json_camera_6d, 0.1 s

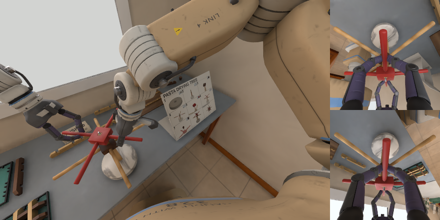R -148 98 395, -37 62 69, -11 71 -70, 6, tips 0 -12 145, 0 11 146. L -320 86 408, 37 68 64, 9 -71 70, 6, tips 0 11 145, 0 -12 146. Base. Camera 612, 0 -70 -71
{"right": {"position": [-0.148, 0.098, 0.395], "rotation": [0.924, 0.330, 0.194, -0.108, 0.710, -0.696], "gripper": 0.006, "thumb": [0.000, -0.012, 0.145], "index": [0.000, 0.011, 0.146]}, "left": {"position": [-0.320, 0.086, 0.408], "rotation": [-0.925, 0.196, 0.325, 0.094, -0.711, 0.697], "gripper": 0.006, "thumb": [0.000, 0.011, 0.145], "index": [0.000, -0.012, 0.146]}, "base": [0.000, 0.000, 0.000]}

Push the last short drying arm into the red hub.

{"right": {"position": [-0.154, 0.097, 0.395], "rotation": [0.921, 0.333, 0.202, -0.107, 0.715, -0.691], "gripper": 0.000, "thumb": [0.000, 0.006, 0.137], "index": [0.000, -0.017, 0.131]}, "left": {"position": [-0.315, 0.086, 0.407], "rotation": [-0.925, 0.197, 0.326, 0.094, -0.711, 0.697], "gripper": 0.000, "thumb": [0.000, -0.007, 0.136], "index": [0.000, 0.015, 0.131]}, "base": [0.000, 0.000, 0.000]}
